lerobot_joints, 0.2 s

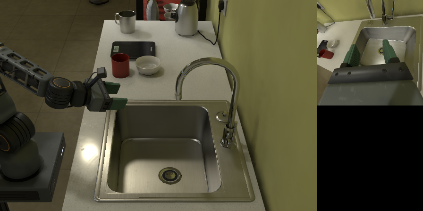R joints 28 -23 128 77 51 96, 436 -42 1172, 85 40 -33, 37 -92 -15, 60. Torso joints 419. Camera 536 -1035 1884, 2 80 -60, 100 -1 1
{"j1.pos": 28.5, "j2.pos": -23.2, "j3.pos": 128.0, "j4.pos": 76.7, "j5.pos": 51.1, "j6.pos": 95.7, "grip.pos": 64, "t1.pos": 419.4}

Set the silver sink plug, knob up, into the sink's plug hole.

{"j1.pos": 17.2, "j2.pos": -20.3, "j3.pos": 129.1, "j4.pos": 79.9, "j5.pos": 38.1, "j6.pos": 94.8, "grip.pos": 64, "t1.pos": 419.4}
